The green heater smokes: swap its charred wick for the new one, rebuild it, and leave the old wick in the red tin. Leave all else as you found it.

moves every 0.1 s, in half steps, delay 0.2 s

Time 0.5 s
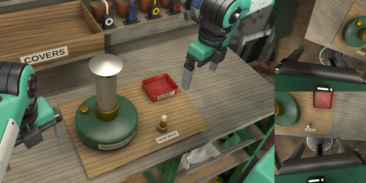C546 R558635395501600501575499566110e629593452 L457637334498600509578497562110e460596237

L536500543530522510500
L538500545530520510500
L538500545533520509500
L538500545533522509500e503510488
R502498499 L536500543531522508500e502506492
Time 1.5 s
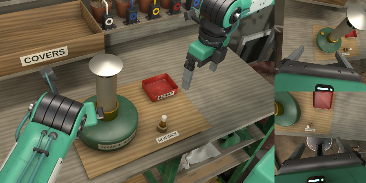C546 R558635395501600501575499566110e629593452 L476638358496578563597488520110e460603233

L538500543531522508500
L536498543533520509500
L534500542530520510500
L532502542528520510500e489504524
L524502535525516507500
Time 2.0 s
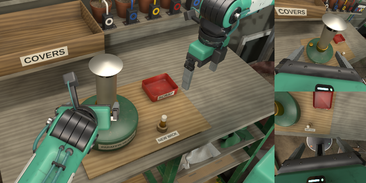C546 R558635395501600501575499566110e629593452 L485639370506556583600494498110e459607234

L515502523517512505500
L510500511
L505500503502502501500
hold
hold
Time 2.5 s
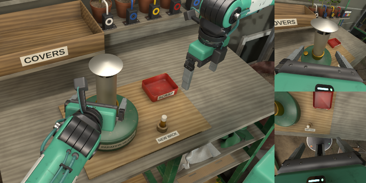C546 R558635394501600501575499566110e629593452 L489639377513543590599500486110e457609238

hold
hold
L502496499
L504496499
hold
L504498499
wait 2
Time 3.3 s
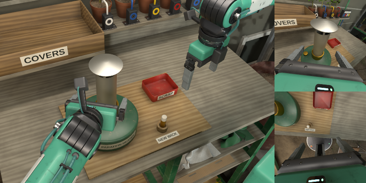C546 R558635395501600501575499566110e629593452 L490639377513543590599500486110e457609238

L504502509502500501496
L504508524502500501486
L505516543
L506522555500500500490
L509526560
L512524557500500500496
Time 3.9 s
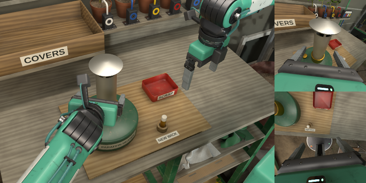C546 R558635394501600501575499566110e629593452 L490642383513542590599500485087e455609244

L509518542
L507512527
L505506512
hold
hold
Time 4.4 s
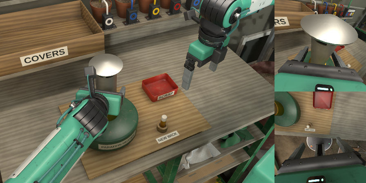C546 R558635395501600501575499566110e629593452 L492648395513542590599500485082e451613260

L502498499499500502467
hold
L502498501500500500500
hold
hold
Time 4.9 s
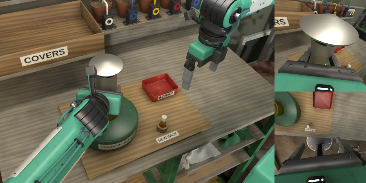C546 R558635395501600501575499566110e629593452 L492648395513542590599501485057e451613260

hold
L502482499500500500490
R500498500 L502466499
R486500498501496504500 L502448499e504460501
R468502497504490507500 L502436499
R436506497509484513500 L501430498
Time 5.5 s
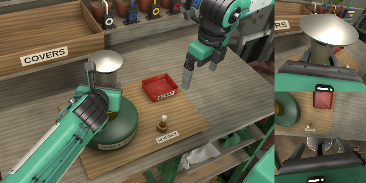C546 R557635395501600501575499567110e629593452 L492643395513542590599500485057e451611260

R406510495511476520487 L493432496
R390512493511472522500 L473440484
R386512492512472524479e433508480 L450450472
R384512492514470525500 L426472459
R384512492514470525485 L412494451
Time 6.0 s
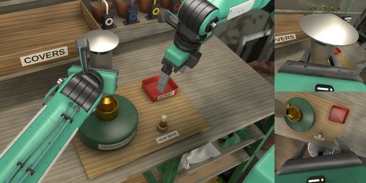C546 R535638394486599507560503580087e615595449 L487626393513542590599500485057e453600256

R384516494514470525500 L408512450e512534441
R388518495512470524500 L417518455e511534453
R392522494512472524500 L440518467e507528467
R403524492512474524500 L466512480e504516486
R433526496509480519500 L486504492
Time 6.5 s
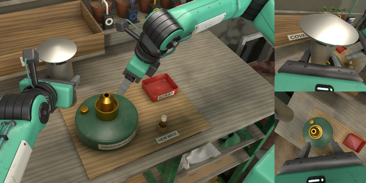C546 R503642393463592512535502594068e598599443 L464627381513542590599500485057e457606240

R463522498505486512497
R486510498502494507497
hold
hold
hold
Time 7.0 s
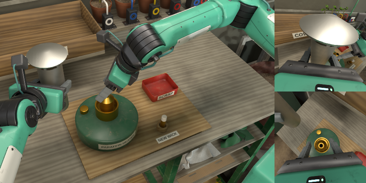C546 R490648392452587511522500597065e591604440 L460629379513542590599500485057e457608237

L504498499
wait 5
R506496500
L504496501
hold
L504496499
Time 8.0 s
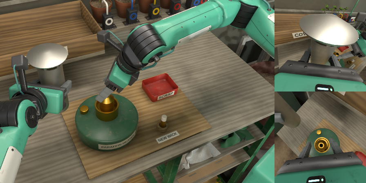C546 R490648392451587511523500597065e591604440 L460629379513542590599500485057e457608237

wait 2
R506506500
R508516500500500500497
R508524500
R506530500
R504534499
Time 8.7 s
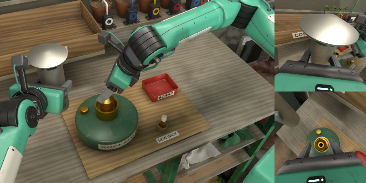C546 R490649392451587511523500597065e592605441 L461629379513542590599500485057e457608237

R504534499
R504526499
R504520499
R502510501
hold
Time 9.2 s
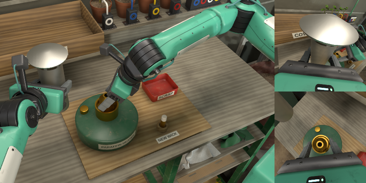C546 R491658392451587512523500597062e592610441 L461629379513542590599500485057e457608237

hold
R504496499499498502473
hold
R502498501500500500500
hold
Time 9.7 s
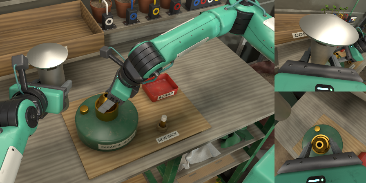C546 R491660392451586511522500598062e592611441 L461629379513542590599500485057e457608237

R502498499
hold
hold
hold
R504484501500500500490
R504468501
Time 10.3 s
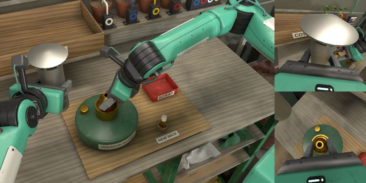C546 R491660392451587511522500598043e592611441 L461629379513542590599500485057e457608237

R504448499
R509436496
R525432492
R543442485500498500500
R564470476
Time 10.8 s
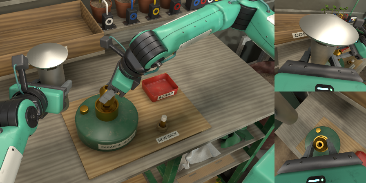C546 R492650391451587511522500598043e593605441 L461629379513542590599500485057e457608237

R578504471500498500500
R580538472
R576562473
R564576476498498499500
R555586480
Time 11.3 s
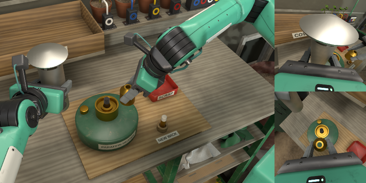C546 R508646385451586511521500598043e601602445 L461629379513542590599500485057e457608237

R544592483500498500500
R532594488501498498500
R521590493
R512578495500498500500
R507556498
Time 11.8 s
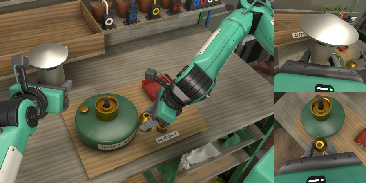C546 R521670380451586510519500598043e604616448 L461629379513542590599500485057e457608237

R504532499
hold
R502502501
R502500501
hold
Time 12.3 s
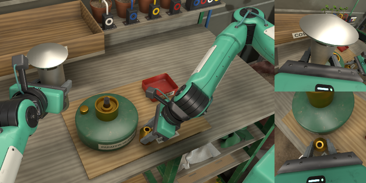C546 R522684380451586510519500598043e604624448 L461629379513542590599500485057e457608237

R502500501500500500523
hold
hold
hold
R502496499
R502484499
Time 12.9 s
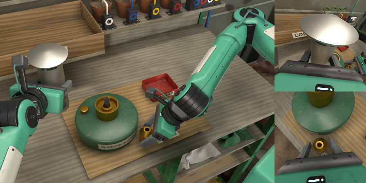C546 R522684380451587510518500598066e604624448 L460629379513542590599500485057e457608237

R500468500
R492442506500502500500
R481422509500502500487
R463416515500502500500
R444420522500502500487
